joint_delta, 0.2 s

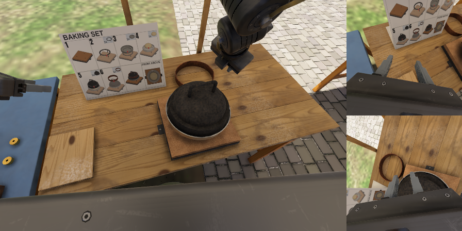R joints 135 13 -129 128 -67 -6 70, 517 -214 274, 50 -25 -83, -74 -61 -27, 31. L joints 125 83 -115 127 -57 -4 -71, 489 414 247, 58 -27 -77, -42 -91 0, 60. Torso joints 686. Base. Camera 118 -4 607, 53 -4 -85, -7 -100 0

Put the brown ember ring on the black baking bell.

R415546493443504408327500 L501500500501499500501500
